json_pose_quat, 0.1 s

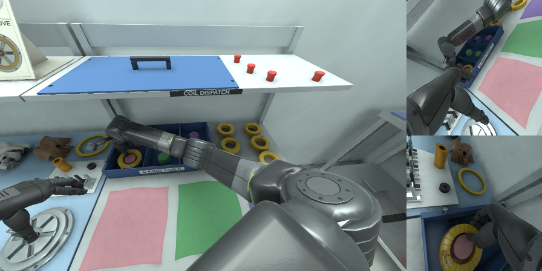R 627 23 54, -7 -2 -100, 96 28 -8, 17, tips 15 28 125, 21 61 126, 4 60 125, -12 55 121, -28 56 110. L 371 184 203, 0 0 -100, -53 85 0, 96, tips 15 12 123, 21 -106 124, 4 -106 125, -13 -107 122, -28 -104 102. Base. Head -35 44. Camera 78 -46 592, 56 -42 -71, -58 -82 2
{"right": {"position": [0.627, 0.023, 0.054], "rotation": [0.023, -0.598, -0.801, 0.030], "gripper": 0.017, "thumb": [0.015, 0.028, 0.125], "index": [0.021, 0.061, 0.126], "middle": [0.004, 0.060, 0.125], "ring": [-0.012, 0.055, 0.121], "little": [-0.028, 0.056, 0.110]}, "left": {"position": [0.371, 0.184, 0.203], "rotation": [0.001, 0.274, -0.962, 0.001], "gripper": 0.096, "thumb": [0.015, 0.012, 0.123], "index": [0.021, -0.106, 0.124], "middle": [0.004, -0.106, 0.125], "ring": [-0.013, -0.107, 0.122], "little": [-0.028, -0.104, 0.102]}, "base": [0.000, 0.000, 0.000], "head": [-0.618, 0.760]}

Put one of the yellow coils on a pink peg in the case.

{"right": {"position": [0.626, 0.023, 0.057], "rotation": [0.025, -0.598, -0.800, 0.033], "gripper": 0.018, "thumb": [0.015, 0.028, 0.124], "index": [0.022, 0.062, 0.126], "middle": [0.005, 0.063, 0.125], "ring": [-0.012, 0.059, 0.122], "little": [-0.028, 0.059, 0.110]}, "left": {"position": [0.370, 0.185, 0.203], "rotation": [0.000, 0.274, -0.962, 0.001]}}
